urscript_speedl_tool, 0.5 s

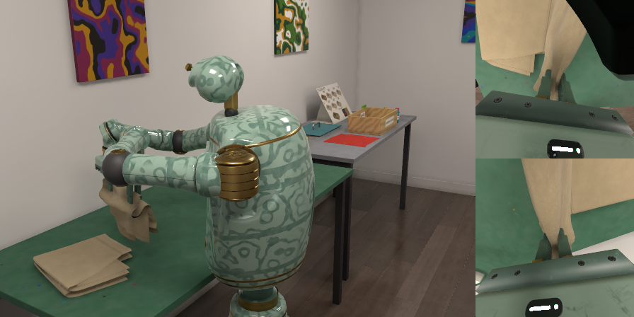R -456 548 1618, -10 99 10, -74 -1 -68, 13. L -357 546 1487, -13 99 11, 73 2 68, 14. Base. Camera 764, -1 27 96, 100 3 0

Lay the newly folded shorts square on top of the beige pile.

speedl(in_tool([0.000, 0.000, 0.000, 0.00, 0.00, 0.00]), a=5) # right
rq_move(238) # right
speedl(in_tool([0.000, 0.000, 0.000, 0.00, 0.00, 0.00]), a=5) # left
rq_move(237) # left
set_base([0.000, 0.000, 0.000])
